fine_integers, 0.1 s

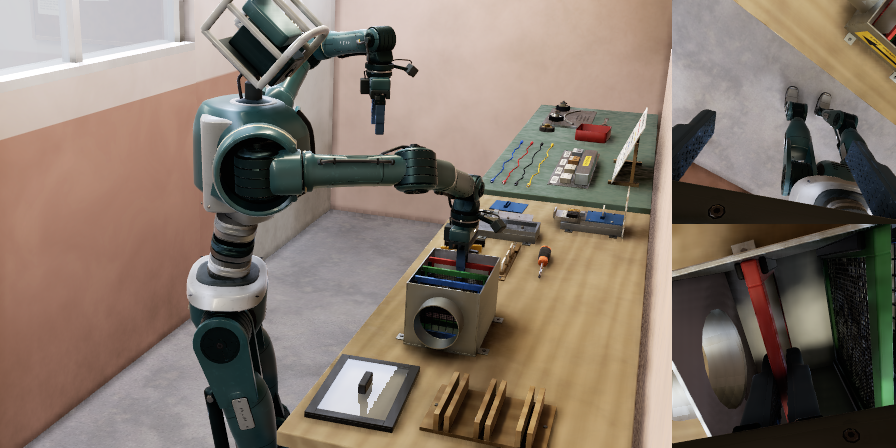R 515 40 120, 0 0 -100, -38 -92 0, 7. L 322 258 426, 1 0 -100, 0 -100 0, 110. Base. Camera 125 -1867 870, 5 95 -31, 100 -4 3
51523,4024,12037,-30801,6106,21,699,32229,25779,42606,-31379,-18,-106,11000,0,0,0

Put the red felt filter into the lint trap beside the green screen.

51526,4014,12007,-30798,6107,20,0,32221,25774,42607,-31380,-19,-105,11000,-3,-1,0
